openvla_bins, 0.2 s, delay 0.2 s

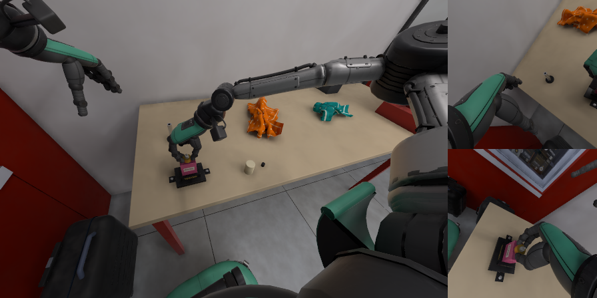R -113 25 464, -6 69 72, -99 2 -10, 16, tips 15 32 124, 25 62 125, 5 64 125, -10 42 56, -22 42 51. L -310 -127 376, -7 69 72, -16 71 -69, 96, tips 15 12 123, 21 -106 124, 4 -106 125, -13 -107 122, -28 -104 102. Camera 460, 6 -69 -72

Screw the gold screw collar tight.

128 128 128 124 166 167 3 128 128 128 128 128 128 128 128 128 128 128 128 128 128 128 128 128 128 128 128 128 255 128 128 128 128 128 128 128 128 128 128 128 128 128 128 128
